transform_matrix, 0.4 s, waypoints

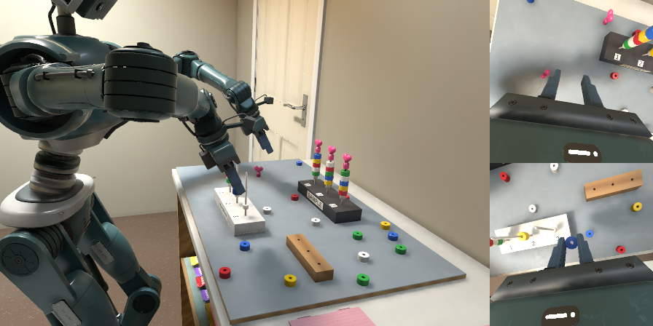R 421 -135 150, 41 9 -91, 22 -98 0, 22. L 541 238 140, 47 12 -88, 23 -97 -1, 40. Base. Camera 367 -906 460, 8 95 -31, 100 -8 2
right matrix: 0.884 0.219 0.412 0.421 0.201 -0.976 0.089 -0.135 0.422 0.004 -0.907 0.150; gripper: 0.022
left matrix: 0.854 0.232 0.466 0.541 0.200 -0.973 0.117 0.238 0.480 -0.006 -0.877 0.140; gripper: 0.040
base: 0.000 0.000 0.000

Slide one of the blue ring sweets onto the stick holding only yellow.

right matrix: 0.886 0.219 0.409 0.412 0.197 -0.976 0.096 -0.015 0.420 -0.005 -0.907 0.195; gripper: 0.020
left matrix: 0.825 0.232 0.515 0.627 0.194 -0.973 0.128 0.345 0.530 -0.005 -0.848 0.096
